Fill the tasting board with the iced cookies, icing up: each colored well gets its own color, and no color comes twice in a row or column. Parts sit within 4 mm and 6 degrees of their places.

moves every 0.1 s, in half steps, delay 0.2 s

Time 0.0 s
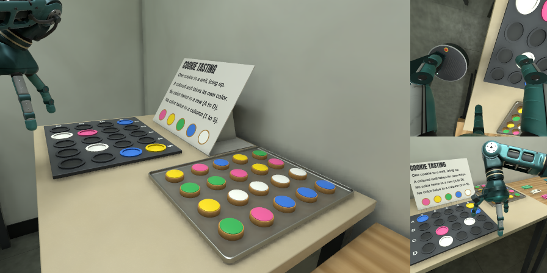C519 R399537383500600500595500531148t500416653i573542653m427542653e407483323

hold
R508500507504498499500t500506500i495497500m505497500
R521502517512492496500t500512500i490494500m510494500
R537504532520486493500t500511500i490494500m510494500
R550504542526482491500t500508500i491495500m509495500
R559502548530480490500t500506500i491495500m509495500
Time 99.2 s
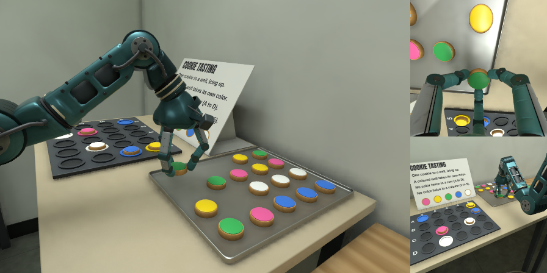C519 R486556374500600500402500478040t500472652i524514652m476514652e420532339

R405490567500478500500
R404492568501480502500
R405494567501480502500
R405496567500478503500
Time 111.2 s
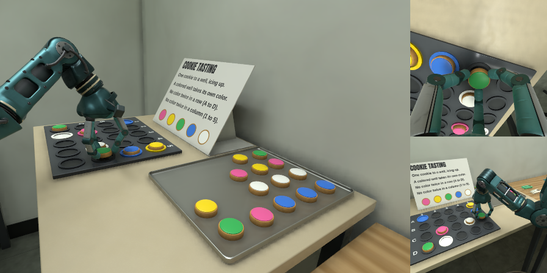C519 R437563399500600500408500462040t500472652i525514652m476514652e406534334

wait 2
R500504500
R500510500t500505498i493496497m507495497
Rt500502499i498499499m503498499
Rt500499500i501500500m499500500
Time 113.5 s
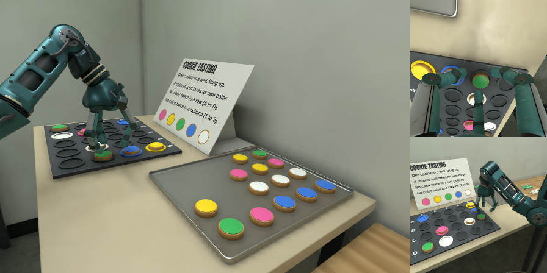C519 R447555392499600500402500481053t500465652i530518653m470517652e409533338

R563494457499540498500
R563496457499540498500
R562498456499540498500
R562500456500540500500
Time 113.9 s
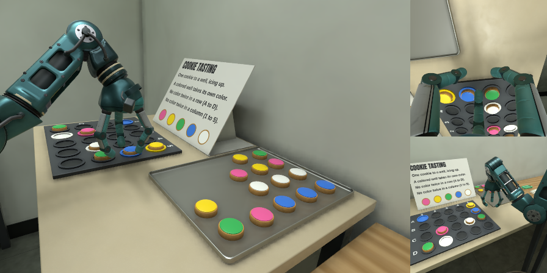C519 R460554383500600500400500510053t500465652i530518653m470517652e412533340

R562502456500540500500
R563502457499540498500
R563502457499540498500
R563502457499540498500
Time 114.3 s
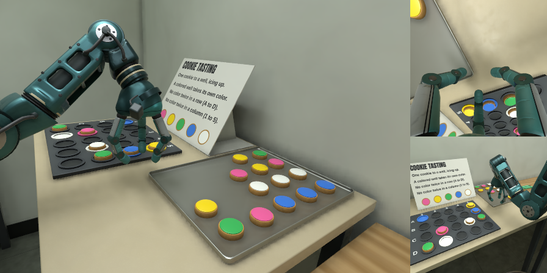C519 R472554374500600501407499538053t500465652i530518653m470517652e418532342

R560504457499540498500
R562506456499540498500
R562506456500540500500
R562508456500540500500
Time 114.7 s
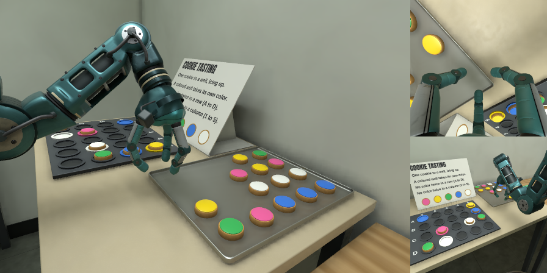C519 R484554367500600500420500559053t500465652i530518653m470517652e424530343

R560510457499540498500
R555512460497536500500
R549510465499532498500
R539510472499526498500
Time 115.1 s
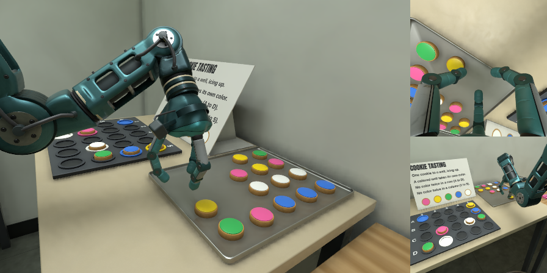C519 R498557356500600500443500582053t500465652i530518653m470517652e435527344

R531512479500520500500
R522512486500514500500
R514510492
R505508496499504498500
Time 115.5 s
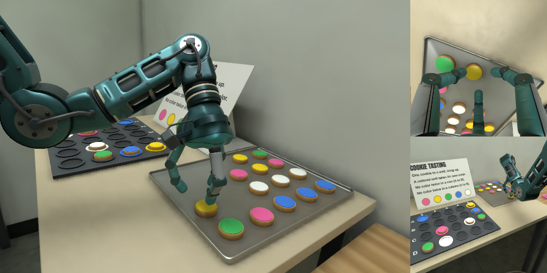C519 R506559351500600500458500591053t500465652i530518653m470517652e441524344

hold
R498500501500500500500
hold
hold
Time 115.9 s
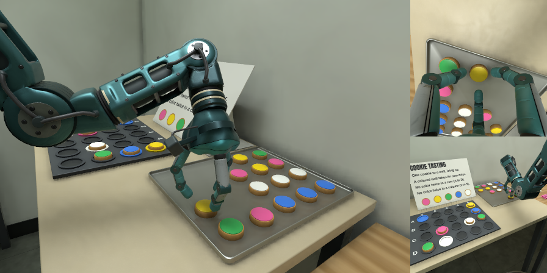C519 R507560350500600500460500592053t500465652i530518653m470517652e442524344

hold
R500516500
R500532500
R500534500
R500522500t500503500i497498500m502499500
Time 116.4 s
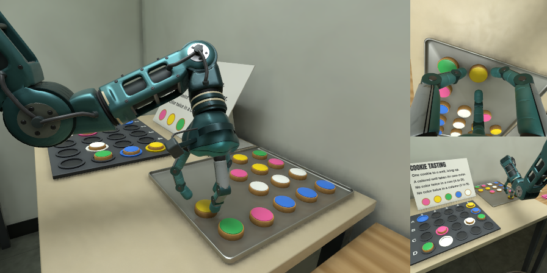C519 R507563351500600500460500592053t500465652i530518653m470517652e441524343

R500512500t500505500i495497500m504498500
R500506500t500505500i495497500
Rt500504500i496498500m504498500
Rt500503499i496497498m504498499
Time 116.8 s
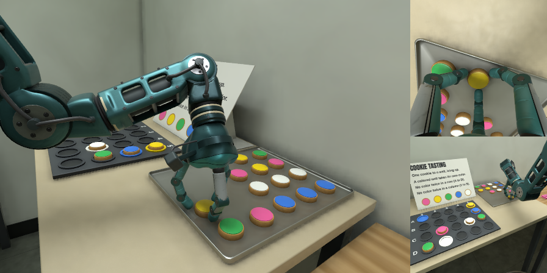C519 R507567350500600500460500592045t500470652i526515653m473515652e440525343

Rt500506498i492495497m508496498
R500498500t500509497i489493495m511494496
R500490500i490494496
R498478501
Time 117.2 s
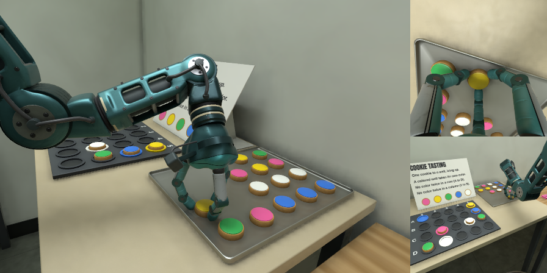C519 R507567351500600500460500592040t500472652i524514652m475514652e440525343

R500468500
R500466500
R500476500
hold
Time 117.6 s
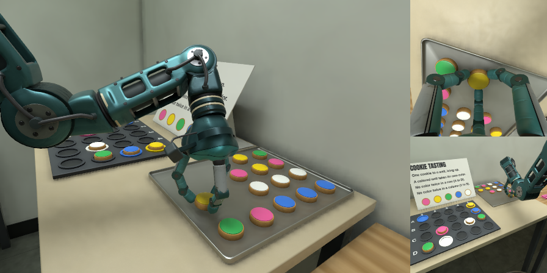C519 R507561351500600500460500592040t500472652i524514652m475514652e441524344

hold
hold
R491494504500496500500
R481488512500490500500
R466486521500482500500
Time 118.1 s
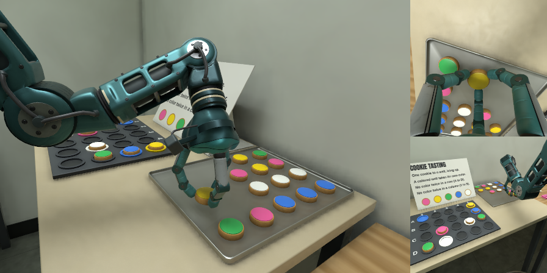C519 R507560351500600500460500591040t500472652i524514652m475514652e441524344

R455486530500474500500
R441488538500468500500
R433488544500462500500
R427490546501460502500
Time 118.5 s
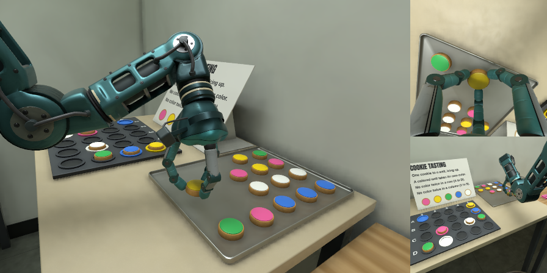C519 R499557355500600500447500585040t500472652i524514652m475514652e434527344

R427492546501460502500
R428494547500460500500
R430494546500460500500
R430494546500460503500
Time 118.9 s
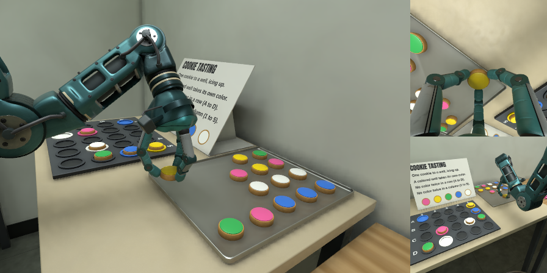C519 R484555365501600500425500567040t500472652i524514652m475514652e423531343

R427496546500460503500
R427496546501460502500
R428496547501460502500
R428498547501460502500
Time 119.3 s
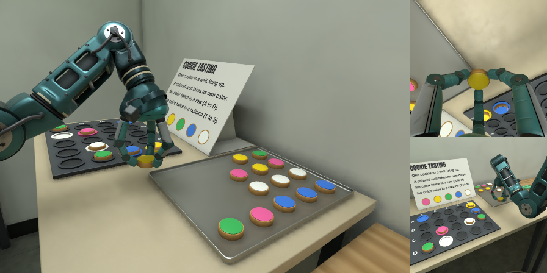C519 R469554374500600499410501543040t500472652i524514652m475514652e415532341

R428500547501460502500
R428500545501460502500
R430498546501460502500
R430500546501460502500i491495497m510493495
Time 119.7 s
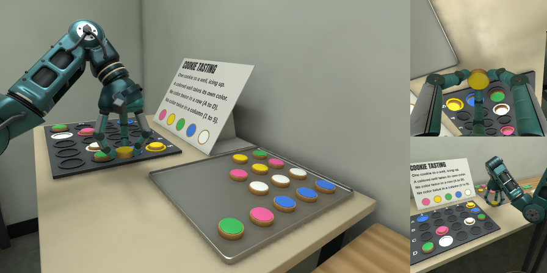C519 R454553384500600500401500515040t500472652i524514652m475514652e410533339

R428500547501460502500
R427502546501460502500
R427502546501462502500
R430504546501462502500
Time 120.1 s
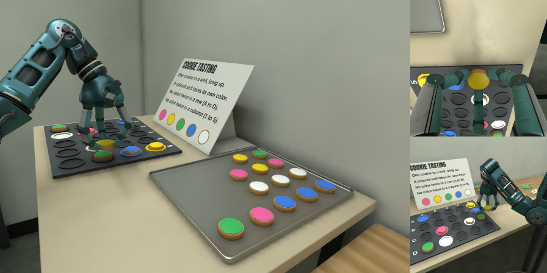C519 R439553393500600500401500486040t500472652i524514652m475514651e407533339

R430504546501460502500
R430506546501460502500
R428508547501460502500
R428510547500460500500
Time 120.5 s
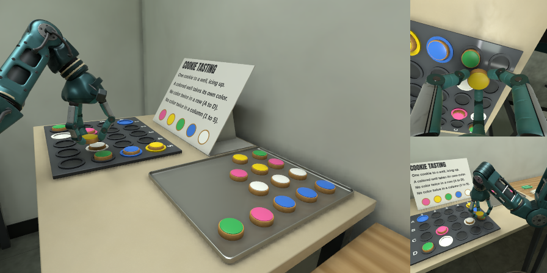C519 R427554401500600500407500463040t500472652i524514652m475514651e406533340

R428512547500460500500m509493496
R434514543501464502500
R442518536501468502500
R455520530501474502500
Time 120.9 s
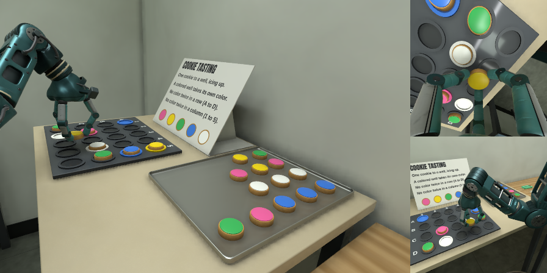C519 R410556412501600500423501436040t500472652i524514652m475514651e403532345

R464522522501480502500
R480522513501488502500
R489518506501494502500
R497512502
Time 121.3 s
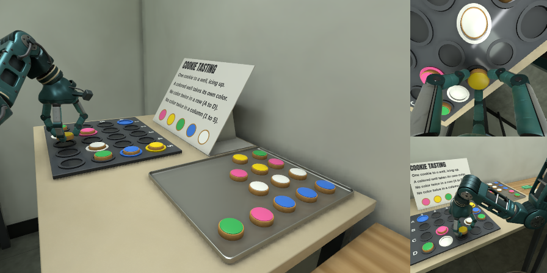C519 R401561418501600500436500423040t500472652i524514652m475514651e401532346

hold
hold
Ri491494497m509493496
Ri491494497m509493496
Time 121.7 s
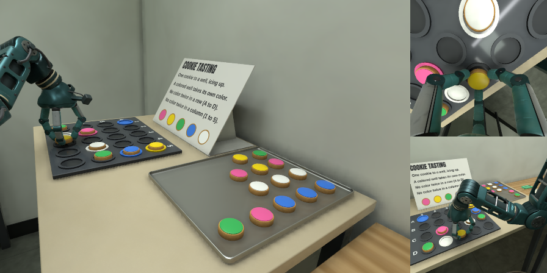C519 R400563418500600500437500422040t500472652i524514652m475514651e401532345

Ri491494497m509493497
Ri491494497m509493497
Rm509493496
Rm510493496
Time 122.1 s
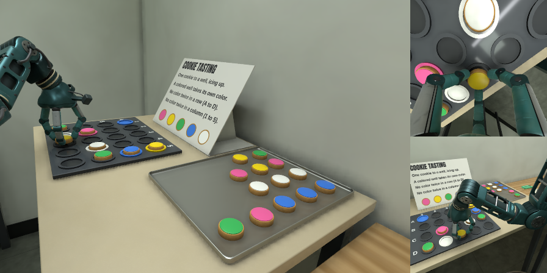C519 R400563418500600500437500423040t500472652i524514652m475514652e401532345

R502504499i491494496m510493496
R502510499t500506498i493496497m507495497
Rt500502499i498498499m502498499
Rt500499500i501500500m499500500
Rt500499500i501501500m499501500
